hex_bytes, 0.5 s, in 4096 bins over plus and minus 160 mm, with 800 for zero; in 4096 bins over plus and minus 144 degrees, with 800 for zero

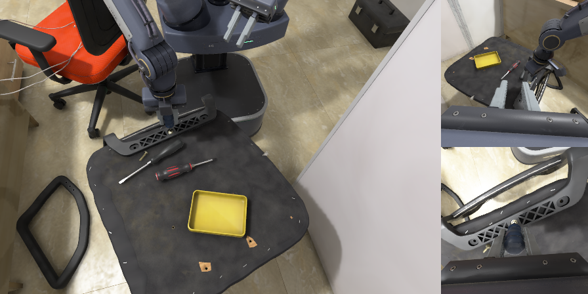R -118 655 481, 0 100 -1, 99 0 16, 30. L 59 438 577, -44 57 -69, -85 0 53, 26. Camera 1275, 5 86 51, 100 -6 0

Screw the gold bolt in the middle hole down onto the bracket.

7ED80C7F9802804A4DFFF8007FF800800800800C2A
